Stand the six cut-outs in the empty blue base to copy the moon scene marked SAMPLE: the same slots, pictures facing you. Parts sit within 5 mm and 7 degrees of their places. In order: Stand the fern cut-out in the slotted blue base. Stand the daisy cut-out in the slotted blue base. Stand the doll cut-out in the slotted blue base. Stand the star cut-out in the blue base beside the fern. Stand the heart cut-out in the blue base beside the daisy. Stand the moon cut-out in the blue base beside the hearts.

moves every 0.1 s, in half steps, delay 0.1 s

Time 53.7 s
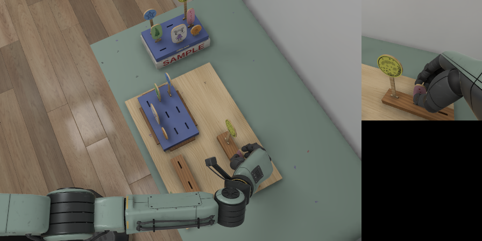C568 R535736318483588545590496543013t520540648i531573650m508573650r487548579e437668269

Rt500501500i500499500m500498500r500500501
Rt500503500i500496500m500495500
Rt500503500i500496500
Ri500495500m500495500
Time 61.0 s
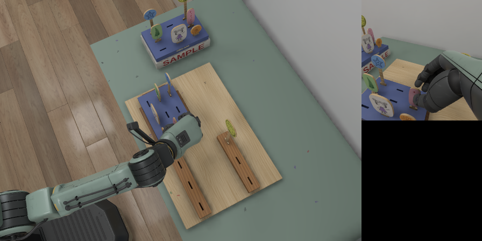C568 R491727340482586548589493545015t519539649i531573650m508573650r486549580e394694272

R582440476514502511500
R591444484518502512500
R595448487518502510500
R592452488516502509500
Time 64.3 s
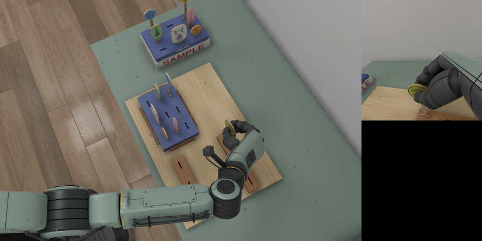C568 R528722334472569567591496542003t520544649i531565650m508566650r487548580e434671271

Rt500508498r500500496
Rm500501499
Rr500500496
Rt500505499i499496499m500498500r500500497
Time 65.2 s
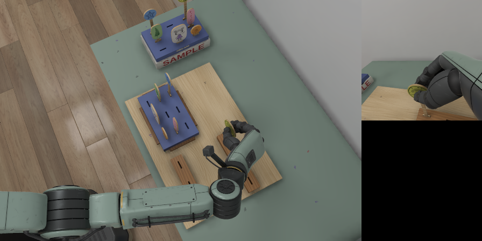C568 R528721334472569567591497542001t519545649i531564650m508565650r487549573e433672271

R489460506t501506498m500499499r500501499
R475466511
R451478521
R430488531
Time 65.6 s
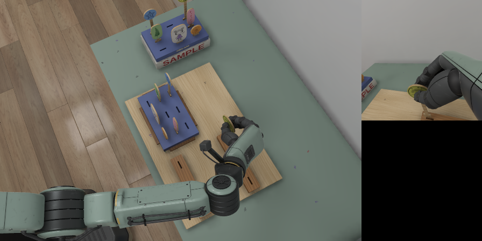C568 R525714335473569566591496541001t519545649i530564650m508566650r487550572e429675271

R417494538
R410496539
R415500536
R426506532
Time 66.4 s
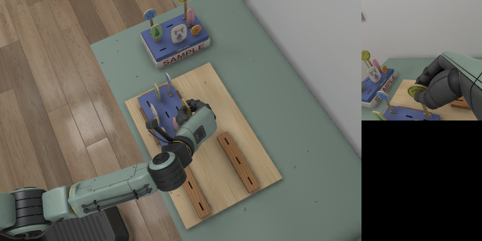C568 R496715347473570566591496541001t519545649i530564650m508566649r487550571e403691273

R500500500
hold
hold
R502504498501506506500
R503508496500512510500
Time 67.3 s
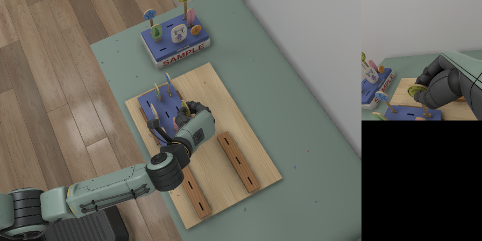C568 R496717347473568568593501536001t519545649i530564650m508566649r487550571e401692273

hold
R500502500500502500500
R500504500
R500508500500502500500
R500510500
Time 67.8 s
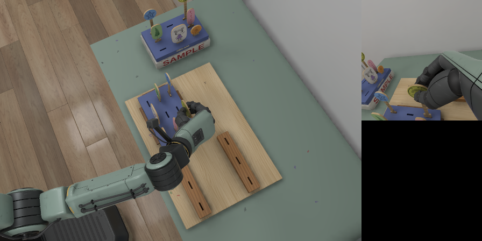C568 R496717347474568569594501535001t519545649i530564650m508566649r487550571e401692273

R500508500
hold
hold
Rt502505499
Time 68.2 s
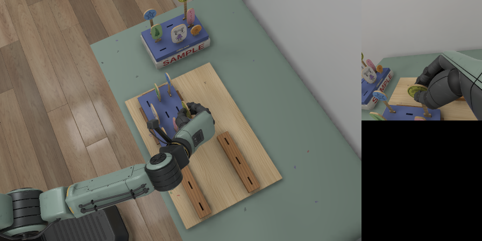C568 R496719347474568569594501534001t519545649i530564650m508566649r487550571e401692273

hold
R498506500
R498512500
R500512500
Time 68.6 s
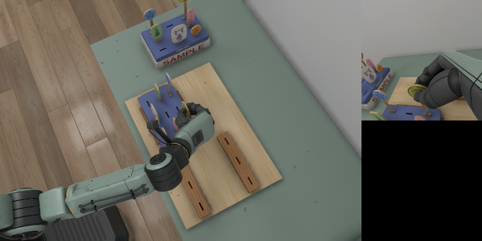C568 R496720347474568569594501534001t520545649i530564650m508566649r487550571e400692273

R500508500
R500504500
hold
hold
Rt500502499i500498499m500499499
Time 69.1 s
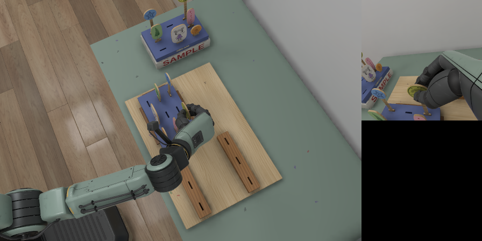C568 R496721347474568569594501534002t520544649i531564651m508566649r487550571e400692273

Rt499500500i500499500m500499500
Rt500499500i500501500m500501500
hold
Rt500499500i500502500m500502500
Rt500499500m500502500
Rt500495500i500505500m500505500
Ri500508500m500505500r500499504
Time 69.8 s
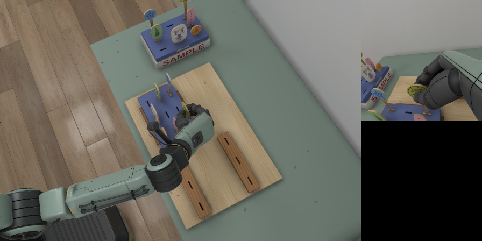C568 R496721347474568569594501534004t520543649i531566651m508568649r487550571e400692273

Rt500497500i500506500r500499506
Rr500499506
Rr500499504
hold
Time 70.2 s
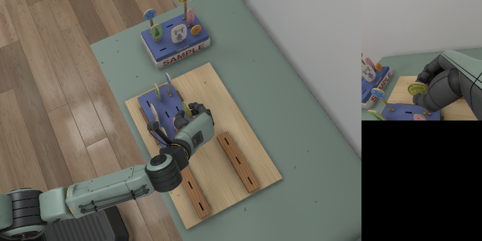C568 R496721347474568569594501534014t520539649i531572651m508573649r487549577e400692273

Rr500500502
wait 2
R507478487
R510456471
R500444449499498496500
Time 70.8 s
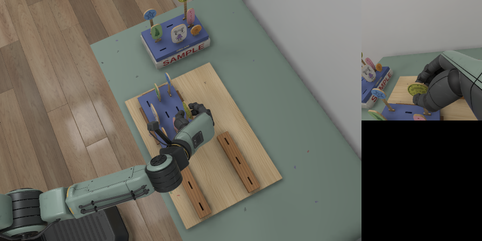C568 R496719346474568569594501534014t520539649i531572651m508573650r487549580e401692273

R483440431497496493500i500501499m500501500
R465442421498496491500t500496499i500505499m500504500
R453448419498494491500t500492500i500508500m500508501
R450458423495494493500t500489500i500511500m500510500
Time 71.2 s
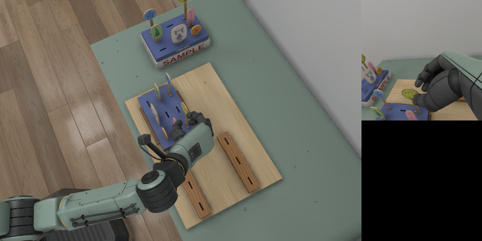C568 R493707332477570567593497535016t520539649i531574650m508574650r487549580e397693268

R457468432497496493500t500489500i500511500m500511500
R469488453498496498500t500492500i500508500m500508500
R479508471498496500500t500495500
R491510486
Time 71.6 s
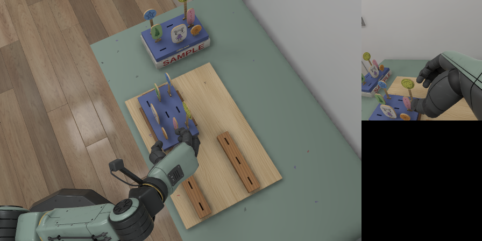C568 R484700317479573565592492538041t519526649i531587650m509586650r487549580e390696264

hold
hold
hold
hold
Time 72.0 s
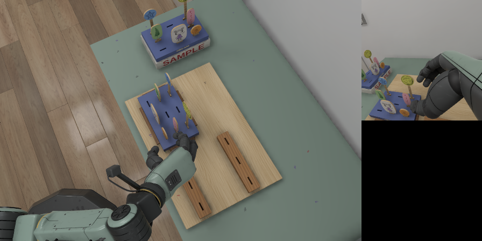C568 R483701315479573565592493539044t519524649i531588650m509588650r487549580e389696263

hold
hold
hold
hold
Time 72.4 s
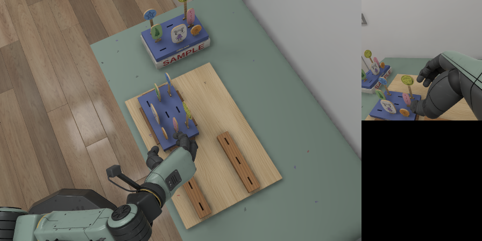C568 R483701315479573565592493539044t519524649i531588650m509588650r487549580e389696263

hold
hold
hold
hold
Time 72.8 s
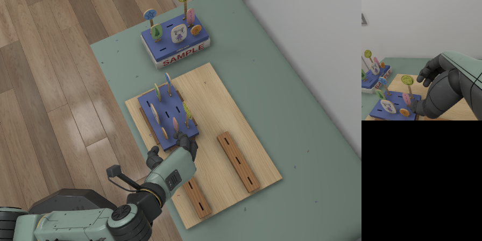C568 R483701315478573565592493539044t519524649i531588650m509588650r487549580e389696263

done
